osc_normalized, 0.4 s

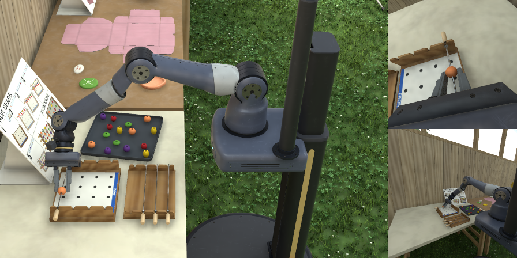R 680 201 53, 0 70 -71, 100 -1 0, 26. Base. Camera 316 1633 1376, -4 -80 -60, -100 3 2

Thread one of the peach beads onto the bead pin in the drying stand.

[0.005, 0.232, -0.003, 0.000, 0.000, 0.000, 1.00, 0.000, 0.000, 0.000]
